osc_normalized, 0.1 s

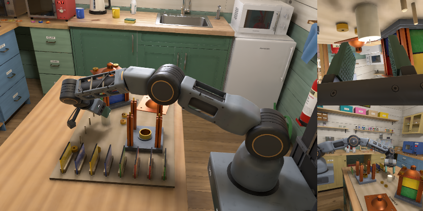R 600 -272 85, -34 -59 -73, 87 -49 -1, 52. Base. Camera 363 598 649, 1 -86 -52, -100 -4 5

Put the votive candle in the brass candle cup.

[-0.014, -0.024, -0.005, 0.202, -0.110, -0.004, -0.10, 0.000, 0.000, 0.000]
